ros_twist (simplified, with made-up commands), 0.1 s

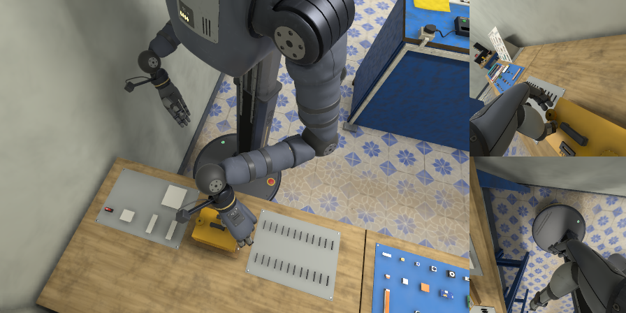R 175 -112 71, 9 92 -37, -8 -36 -93, 96, tips 15 -12 123, 21 106 124, 4 106 125, -13 107 122, -28 104 102. L 342 309 105, 0 0 -100, -11 -99 0, 28, tips 15 -25 124, 23 -69 125, 6 -68 126, -10 -40 66, -21 -39 59. Base. Camera 424 392 847, -31 -30 -90, -68 73 -1

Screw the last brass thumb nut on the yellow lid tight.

right_twist: {linear: {x: 0.000, y: 0.000, z: 0.000}, angular: {x: 0.00, y: 0.00, z: 0.00}}
right_gripper: {position: 0.096}
right_thumb: {thumb_x: 0.000, thumb_y: 0.000, thumb_z: 0.000}
right_index: {index_x: 0.000, index_y: 0.000, index_z: 0.000}
right_middle: {middle_x: 0.000, middle_y: 0.000, middle_z: 0.000}
right_ring: {ring_x: 0.000, ring_y: 0.000, ring_z: 0.000}
right_little: {little_x: 0.000, little_y: 0.000, little_z: 0.000}
left_twist: {linear: {x: 0.000, y: 0.000, z: 0.000}, angular: {x: 0.00, y: 0.00, z: 0.00}}
left_gripper: {position: 0.026}
left_thumb: {thumb_x: 0.003, thumb_y: -0.025, thumb_z: 0.000}
left_index: {index_x: 0.000, index_y: 0.020, index_z: 0.000}
left_middle: {middle_x: 0.000, middle_y: 0.033, middle_z: 0.000}
left_ring: {ring_x: 0.000, ring_y: 0.000, ring_z: 0.000}
left_little: {little_x: 0.000, little_y: 0.000, little_z: 0.000}
cmd_vel: {linear: {x: 0.000, y: 0.000}, angular: {z: 0.00}}
